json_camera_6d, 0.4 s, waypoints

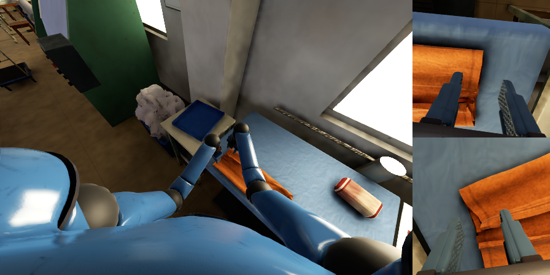R 170 76 910, -6 53 85, 65 67 -37, 46. L 55 128 862, 12 49 86, -64 -63 44, 46. Base. Head 10 55. Camera 1682, 0 -57 -82
{"right": {"position": [0.170, 0.076, 0.910], "rotation": [0.761, -0.526, 0.379, 0.646, 0.668, -0.369], "gripper": 0.046}, "left": {"position": [0.055, 0.128, 0.862], "rotation": [-0.761, 0.603, -0.240, -0.639, -0.629, 0.443], "gripper": 0.046}, "base": [0.000, 0.000, 0.000], "head": [0.176, 0.961]}

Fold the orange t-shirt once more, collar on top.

{"right": {"position": [0.172, 0.067, 0.938], "rotation": [0.692, -0.562, 0.453, 0.721, 0.568, -0.397], "gripper": 0.046}, "left": {"position": [0.073, 0.149, 0.881], "rotation": [-0.688, 0.649, -0.324, -0.722, -0.567, 0.397], "gripper": 0.046}, "base": [0.000, 0.000, 0.000], "head": [0.176, 0.961]}
